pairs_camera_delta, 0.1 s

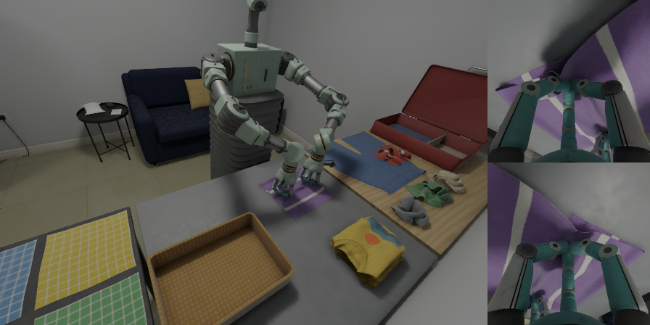R 179 145 951, -8 79 61, -52 -55 65, 0, tips 0 -9 142, 6 5 140, -4 1 139. L 326 96 1033, -8 79 61, 52 56 -64, 0, tips 0 9 141, 5 -3 140, -7 -4 141. Base. Camera 1492, 8 -79 -61

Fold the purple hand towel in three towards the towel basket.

R: position x=+3 y=+2 z=+4 rotation rx=+0.1 ry=-0.1 rz=+0.0 grip=+16 thumb thumb_x=+0 thumb_y=+19 thumb_z=-12 index index_x=-23 index_y=-14 index_z=-19 middle middle_x=+21 middle_y=-11 middle_z=-16 | L: position x=-4 y=+4 z=+0 rotation rx=+0.1 ry=+0.0 rz=+0.1 grip=+15 thumb thumb_x=+0 thumb_y=-18 thumb_z=-12 index index_x=-22 index_y=+13 index_z=-19 middle middle_x=+24 middle_y=+13 middle_z=-20 | base forward=+0 left=+0 turn_left=+0.0
